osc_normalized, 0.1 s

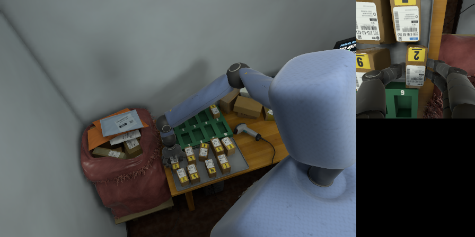R 672 79 808, 0 0 -100, 27 96 0, 41, tips 0 -32 176, 15 31 178, -15 31 178. Base. Camera 11 277 2034, 59 -24 -77, -50 -86 -11

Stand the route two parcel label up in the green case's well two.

[0.001, 0.001, 0.011, 0.000, 0.000, 0.000, 0.66, 0.000, 0.000, 0.000, 0.000, 0.000, 0.000, 0.000, 0.000, 0.000, 0.000, 0.000, 0.000]
